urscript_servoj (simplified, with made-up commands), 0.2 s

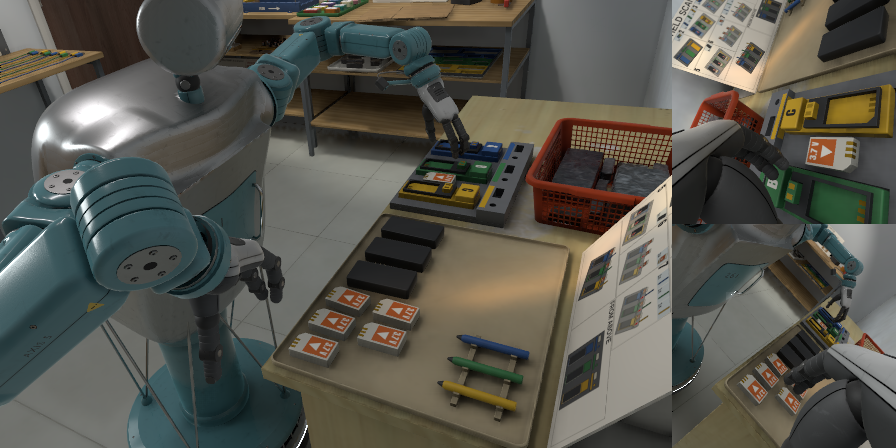R joints 98 69 -44 104 127 -103 -49, 449 -311 951, 0 -1 -100, -11 99 0, 96, tips 15 -12 123, 21 106 124, 4 106 125. L joints 84 103 -59 124 96 -57 -19, 465 428 836, 7 21 -98, -79 60 7, 73, tips 15 -3 125, 21 -91 126, 4 -91 126. Torso joints 101. Base. Camera 734 -608 1317, -40 74 -54, 90 42 -9
right: servoj([1.7083, 1.2105, -0.7729, 1.8073, 2.2188, -1.7978, -0.8475])
right: rq_move(0)
right: set_thumb([0.015, -0.012, 0.123])
right: set_index([0.021, 0.106, 0.124])
right: set_middle([0.004, 0.106, 0.125])
left: servoj([1.4697, 1.8023, -1.0383, 2.1572, 1.6839, -0.9871, -0.3354])
left: rq_move(60)
left: set_thumb([0.015, -0.003, 0.125])
left: set_index([0.021, -0.091, 0.126])
left: set_middle([0.004, -0.091, 0.126])
set_torso([0.101])
set_base([0.000, 0.000, 0.0000])

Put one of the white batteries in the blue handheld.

left: servoj([1.4452, 1.8027, -1.0109, 2.2613, 1.4720, -0.9889, -0.0187])
left: rq_move(59)
left: set_thumb([0.015, -0.002, 0.125])
set_base([0.000, 0.000, 0.0001])
